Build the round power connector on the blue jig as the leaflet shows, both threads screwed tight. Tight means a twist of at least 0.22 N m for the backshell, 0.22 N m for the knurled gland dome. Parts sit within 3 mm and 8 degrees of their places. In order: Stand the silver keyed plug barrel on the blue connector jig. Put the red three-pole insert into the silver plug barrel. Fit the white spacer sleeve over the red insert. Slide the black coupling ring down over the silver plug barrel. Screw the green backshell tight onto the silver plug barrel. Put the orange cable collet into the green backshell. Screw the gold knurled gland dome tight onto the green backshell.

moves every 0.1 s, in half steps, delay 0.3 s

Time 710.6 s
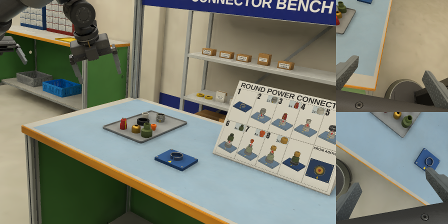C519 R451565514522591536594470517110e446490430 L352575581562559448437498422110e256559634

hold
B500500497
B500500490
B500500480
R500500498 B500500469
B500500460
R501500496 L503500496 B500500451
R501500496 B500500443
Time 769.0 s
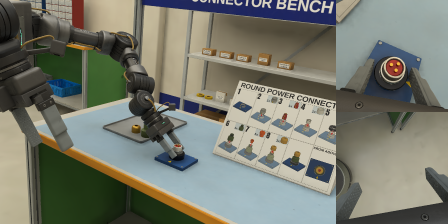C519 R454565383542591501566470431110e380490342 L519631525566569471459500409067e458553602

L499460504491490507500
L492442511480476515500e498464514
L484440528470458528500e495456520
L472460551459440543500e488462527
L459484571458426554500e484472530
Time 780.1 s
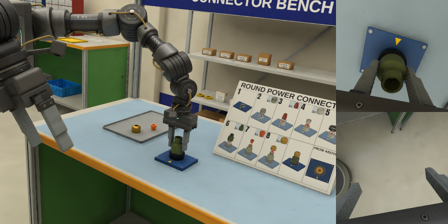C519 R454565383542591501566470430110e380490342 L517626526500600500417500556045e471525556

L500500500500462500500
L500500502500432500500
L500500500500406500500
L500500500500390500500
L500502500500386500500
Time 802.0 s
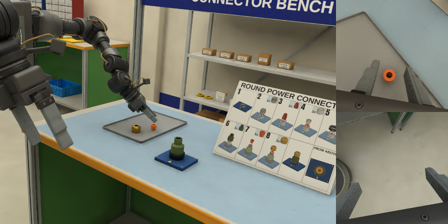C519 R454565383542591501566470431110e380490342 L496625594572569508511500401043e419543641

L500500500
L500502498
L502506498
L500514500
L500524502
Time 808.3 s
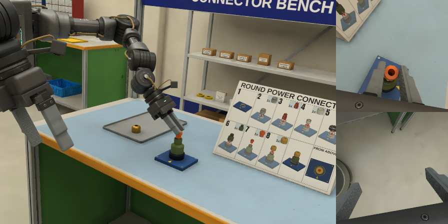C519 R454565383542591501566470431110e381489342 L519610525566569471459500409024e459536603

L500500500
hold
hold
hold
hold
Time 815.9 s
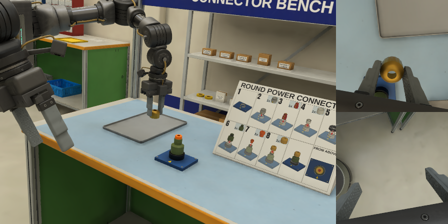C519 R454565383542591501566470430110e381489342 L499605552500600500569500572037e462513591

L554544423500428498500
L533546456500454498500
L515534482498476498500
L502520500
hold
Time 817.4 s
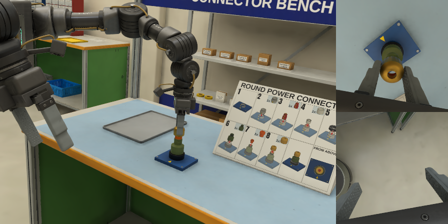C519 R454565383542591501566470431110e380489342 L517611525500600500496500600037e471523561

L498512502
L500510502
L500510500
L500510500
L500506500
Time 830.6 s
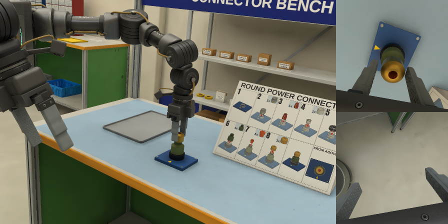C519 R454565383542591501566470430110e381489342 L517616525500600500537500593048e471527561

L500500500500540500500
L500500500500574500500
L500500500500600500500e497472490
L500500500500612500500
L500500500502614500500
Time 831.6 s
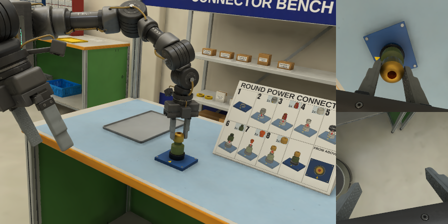C519 R454565383542591501565470430110e380489342 L517616525500600500599500515037e471520558

L500500500500616500500e499498504
L500500500500616500500e500498502
L500500500498616500500e500500502
L500500500498616500500e500500502
L500500500498616500500e500498502
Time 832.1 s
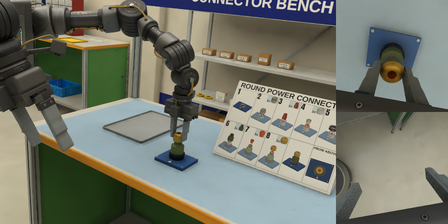C519 R454565383542591501566470431110e380489342 L517616525500600500564500424037e471520558

L500500500498616500500e501502506
L500500500498614500500e501506506
L498500500500616500500e499502504
L498500500500616500500e500502502
L500500500500616500500e500498502
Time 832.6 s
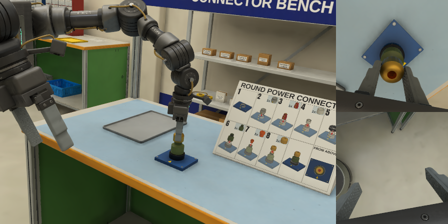C519 R454565383542591501566470430110e380489342 L518616526500600500478500402037e471520558

L500500500498616502500e500498498
L500500500500616502500e500502500
L498500500500616500500e500502500
L498500500500612500500e500498500
L498500500500596502500
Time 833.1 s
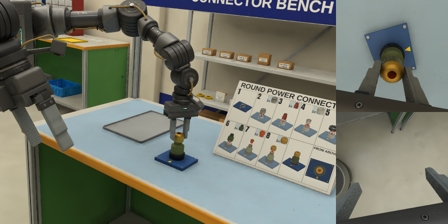C519 R454565383542591501566470431110e380489342 L518616526500600500402500478037e471521558

L500500500500578502500
L498500500500546502500
hold
hold
hold
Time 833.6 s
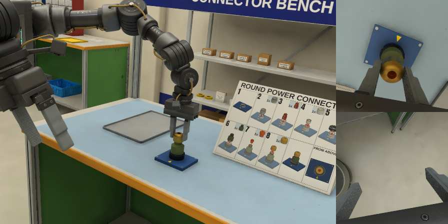C519 R454565383542591501566470431110e381489342 L518616525500600500416500554037e471519558

L498500500500498500511
L498500500500494500500
L500500500500480502500
L500500500500462502500
L500500500500434500500
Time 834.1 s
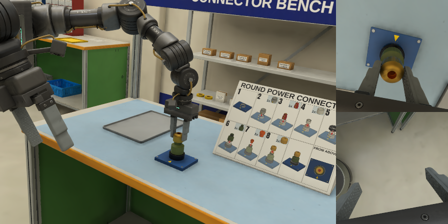C519 R454565383542591501566470431110e381489342 L517616525501600500420500560037e470518557

L500500502500406500500
L500500502500390500500
L500500502500384500500
L500500500500384500500
L500500500500384500500
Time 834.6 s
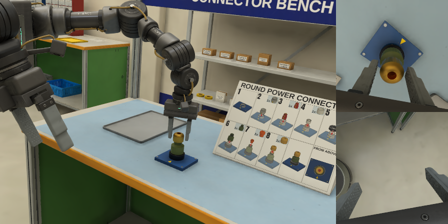C519 R454565383542591501566470431110e380489342 L517616525500600500400500499048e471523559

L500500500500382500500e501514506
L500500500500384500500e500502500
L500500500500384500500e500498500
L500500500500384500500e500498500
L500500500500384500500e500498502
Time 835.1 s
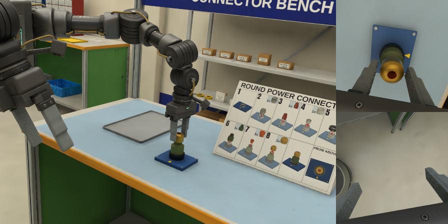C519 R454565383542591501566470431110e381489342 L517616525500600500450500413048e471527561

L500498500500384500500
L498500502500382500500e500502498
Re502500498 L500500500500384500500e500498498
L502500500500384500500e499496494
L498502500500382500500e498506498
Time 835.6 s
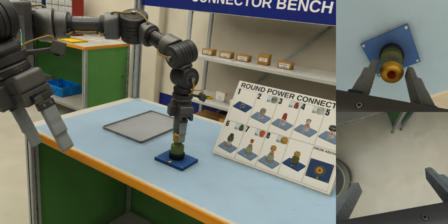C519 R454565383542591501566470430110e381489342 L517616525500600500549500413048e471528561

L500494500500382500500e499494496
L498500502500384500500
L500498500500390500500e500502498
L498504502500400500478e500502500
L502500500500428500500
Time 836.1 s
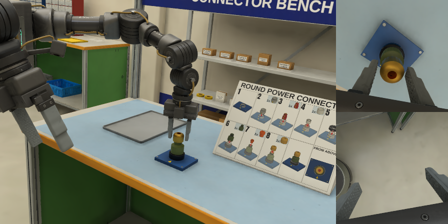C519 R454564383542591501565470430110e380489342 L518616525500600500600500497048e471528561

L500500500500458500500
L500500500500480500500
hold
hold
hold
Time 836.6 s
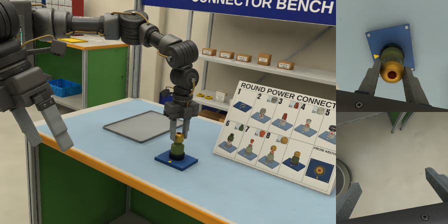C519 R454565383542591501566470430110e381489342 L517617525500600500587500550037e471529561

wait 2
L498498500500528500500
L498498500500558500500
L500498500500588500500e499476496
L500498500500604500500
L500498500500612500500
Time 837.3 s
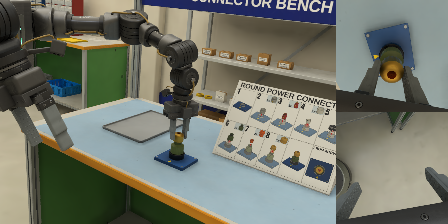C519 R454565383542591501566470431110e381489342 L517617525500600500594500534037e471528561

L500498500500612500500
L500498500500614500500
L500498500500612500500e498486498
L500498500500614500500
L500498500500614500500e500498502
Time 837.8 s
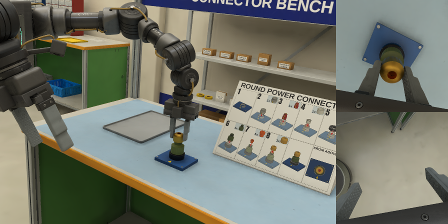C519 R454565383542591501566470431110e381489342 L518617525500600500582500442037e471522559

L498498500500614500500e500502502
L500498500500614500500e499500504
L500498500500614500500e500498502
L500498500500612500500e500500500
L500498500500600500500
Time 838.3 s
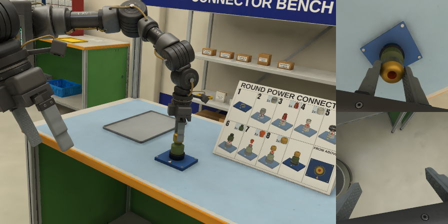C519 R454565383542591501566470431110e381489342 L517617525500600500505500400037e471521558

L500498500500586500500e500500502
L500498500500566500500
L500498500498552500500
L500498500498540500500e500498502
L498498500500532500500
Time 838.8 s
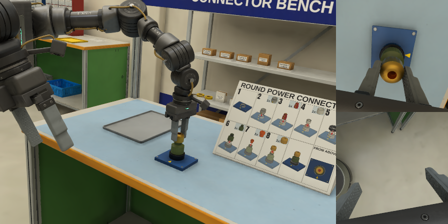C519 R454565383542591501566470430110e380489342 L517617525500600500427500432037e471521558

L498498500500530500500e500502500
L498498500500530500500
L498498500500530500500
L500498500500528500500e500500502
L500498500500528500500
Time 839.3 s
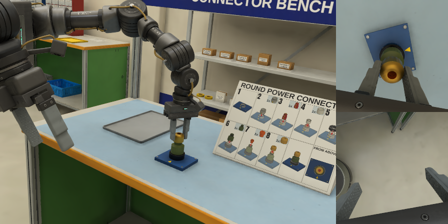C519 R454565383542591501566470431110e380489342 L518617525500600500409500459037e471521558

L500498500500530500500e501508504
L498498500500530500500
L498498500498528500500
L498498500498524500500
L500500500500490500500
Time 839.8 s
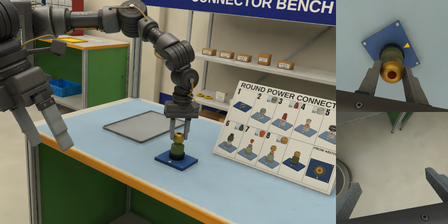C519 R454565383542591501566470431110e380489342 L518617525500600500401500484037e471521558

hold
hold
hold
hold
L500500500500500500517
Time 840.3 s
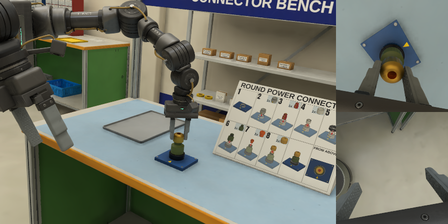C519 R454565383542591501566470431110e381489342 L517617525500600500401500486037e471522558

hold
hold
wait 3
L498492502499494496503
L495480503497484492500
L491456505490468482507
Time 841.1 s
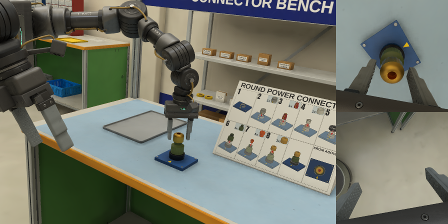C519 R454565383542591501566470430110e381489342 L517617525500600500401500487054e471522558

L487432506480448473500
L482412510469432463511
L478402511458422457500
L476414511449422460507
L478434509446428468500
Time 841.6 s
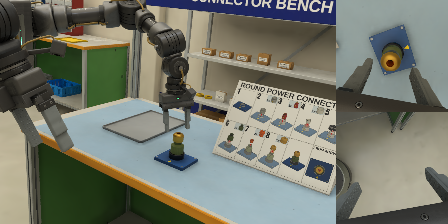C519 R454565383542591501566471430110e381489342 L516606526516598493410512459071e469516572

L483462506453444477503e467512572
L490484503466462485500
L494496501481478493500
L498500500492492499500
L500500500498498500500
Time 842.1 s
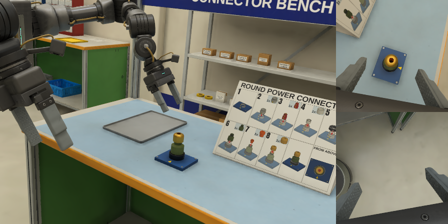C519 R454565383542591501566470431110e381489342 L510589529554580476456503410085e457515602

hold
hold
hold
hold
hold
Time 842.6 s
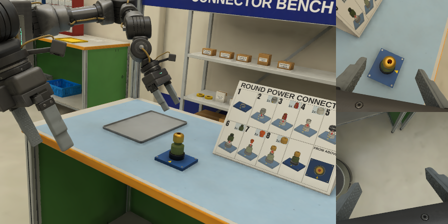C519 R454565383542591501566470431110e381489342 L510589529556579475459500409085e457516603

hold
hold
hold
hold
hold
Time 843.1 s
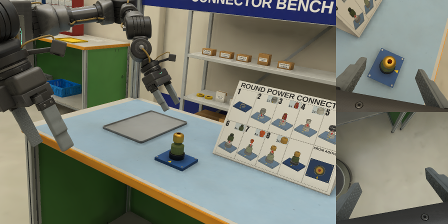C519 R454565383542591501566470431110e381489342 L510589529556579475459500409085e457516603

done
